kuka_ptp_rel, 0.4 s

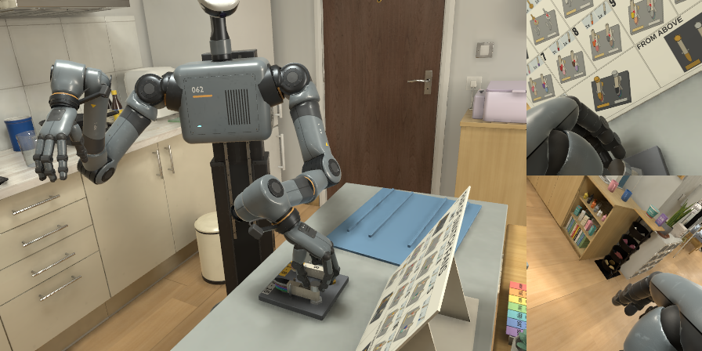R joints 19 38 9 138 41 -115 29, 480 -301 325, 0 1 -100, 100 0 0, 96, tips 17 -13 122, 29 106 123, 6 107 125, -18 107 121. L joints 26 18 -28 87 -8 -110 101, 582 252 66, 0 0 -100, -22 -97 0, 19, tips 17 -29 124, 25 -64 125, 6 -64 125, -13 -40 66. Torso joints 706. Base. Camera 1338 241 596, -93 -10 -34, -8 99 -7

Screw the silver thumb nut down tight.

R: PTP_REL {A1 0.09, A2 0.01, A3 -0.14, A4 0.02, A5 -0.05, A6 -0.05, A7 0.10}
L: PTP_REL {A1 -5.32, A2 6.82, A3 -2.17, A4 9.32, A5 2.74, A6 10.86, A7 -13.95}
L: GRIP(0.2)
L: SET_thumb({thumb_x 2.5, thumb_y -29.9, thumb_z -11.6})
L: SET_index({index_x -1.2, index_y 15.4, index_z -4.6})
L: SET_middle({middle_x 0.0, middle_y 14.4, middle_z -5.7})
L: SET_ring({ring_x 0.1, ring_y -0.4, ring_z -3.5})
